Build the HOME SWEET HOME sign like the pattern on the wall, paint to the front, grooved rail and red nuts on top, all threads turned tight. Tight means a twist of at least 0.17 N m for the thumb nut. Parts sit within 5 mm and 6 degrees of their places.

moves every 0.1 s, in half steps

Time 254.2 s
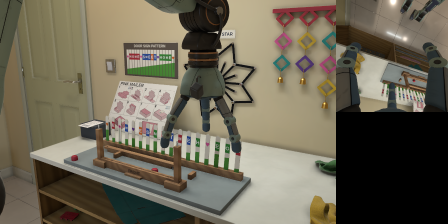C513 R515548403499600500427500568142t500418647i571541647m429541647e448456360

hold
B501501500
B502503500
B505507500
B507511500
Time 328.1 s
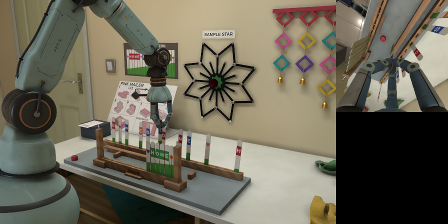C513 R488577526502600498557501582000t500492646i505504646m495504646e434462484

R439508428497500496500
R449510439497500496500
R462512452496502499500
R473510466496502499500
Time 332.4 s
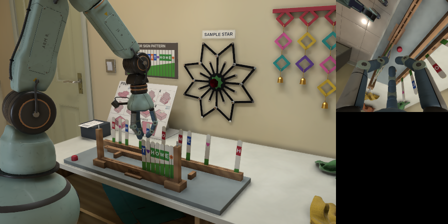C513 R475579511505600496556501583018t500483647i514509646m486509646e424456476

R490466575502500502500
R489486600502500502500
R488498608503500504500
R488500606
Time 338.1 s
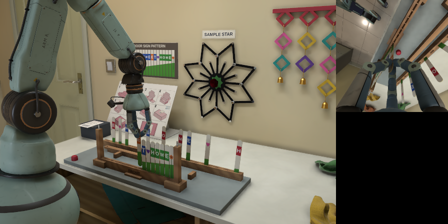C513 R471581512505600494557502582000t500493646i506504645m493505645e423456476

R500510498
R500512500
R500512500
R500512500t500522486i482481483m518484485
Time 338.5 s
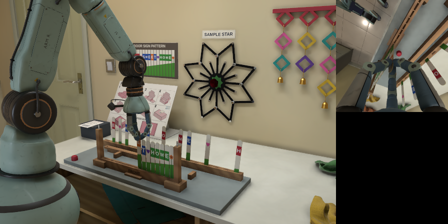C513 R471584512505600494557502582000t500493646i506504645m493505645e424457477

R500510500
R498510498
R498512498
R500512498502500500500
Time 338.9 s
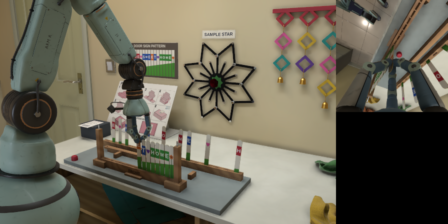C513 R470586512505600494557502582000t500493646i506504645m493505645e425457479

R500510498
R500510498502500498500
R500510498502500500500
R502510498502500502500
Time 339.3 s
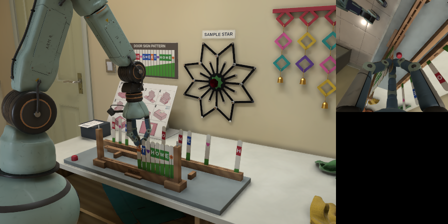C513 R470588511505600496557500582000t500493646i506504645m493505645e426458479

R503512495503500504500
R505512495503500504500
hold
Ri483481483m517484485
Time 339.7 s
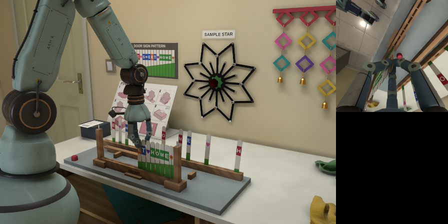C513 R471590511503600498557500582000t500493646i506504645m493505645e428458480

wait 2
Rt500516490i487486489m513489491
Rt500505498i496496498m504496498
R500500502t500499500i501501500m499501500
Rt500497500i503502500m497502500
Rt500494499i505502499m495502499
Rt500492499i508503500m492503500
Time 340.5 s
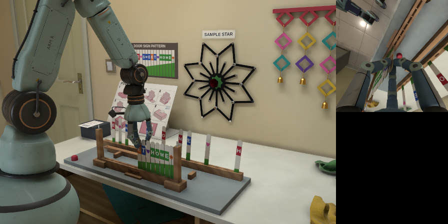C513 R471590511503600498557500582006t500489647i508506645m491506645e428458480

Rt500493500m493503501
Rt500497500i504502501m497501501
R500496500
R500480500m500500501
